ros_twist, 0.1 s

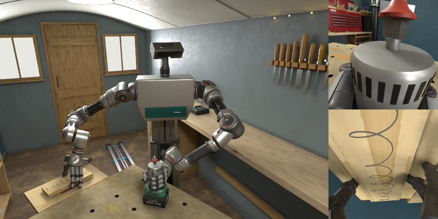R 400 -540 10, 31 -31 -90, 71 70 0, 83, tips 0 -54 145, 23 78 145, 0 47 146, -23 86 142. L 617 -98 126, 87 -50 -6, -50 -87 0, 13, tips 0 23 143, 23 -8 144, 0 -8 144, -23 -9 145. Base. Camera 1451 -74 720, -95 5 -30, 5 100 -2

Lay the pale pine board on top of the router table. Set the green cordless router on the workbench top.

right_twist: {linear: {x: 0.000, y: 0.000, z: 0.000}, angular: {x: 0.00, y: 0.00, z: 0.00}}
right_gripper: {position: 0.069}
right_thumb: {thumb_x: 0.000, thumb_y: 0.000, thumb_z: 0.000}
right_index: {index_x: 0.000, index_y: 0.000, index_z: 0.000}
right_middle: {middle_x: 0.000, middle_y: 0.000, middle_z: 0.000}
right_ring: {ring_x: 0.000, ring_y: 0.000, ring_z: 0.000}
left_twist: {linear: {x: 0.000, y: 0.000, z: 0.000}, angular: {x: 0.00, y: 0.00, z: 0.00}}
left_gripper: {position: 0.059}
left_thumb: {thumb_x: 0.000, thumb_y: 0.099, thumb_z: 0.001}
left_index: {index_x: 0.000, index_y: -0.097, index_z: 0.006}
left_middle: {middle_x: 0.000, middle_y: -0.088, middle_z: 0.002}
left_ring: {ring_x: 0.000, ring_y: -0.083, ring_z: 0.002}
cmd_vel: {linear: {x: 0.000, y: 0.000}, angular: {z: 0.00}}
